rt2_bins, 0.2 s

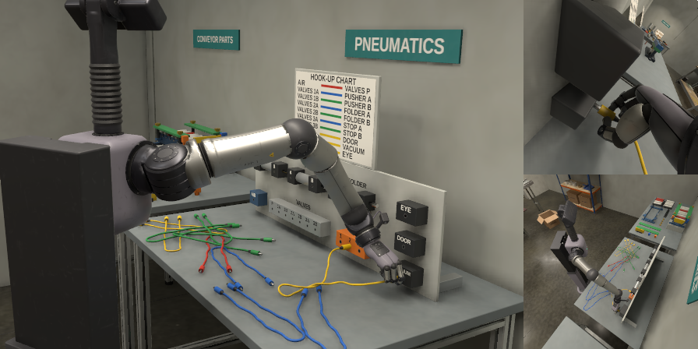R 449 -541 886, 23 -16 -96, -57 -82 0, 3, tips 14 27 89, 15 48 91, 6 37 52, -8 36 47. Base. Camera -932 -948 1488, 85 48 -23, 50 -87 1

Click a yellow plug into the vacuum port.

0 128 128 128 128 128 128 255 128 130 127 128 127 127 128 128 128 128 128 128 128 128 128
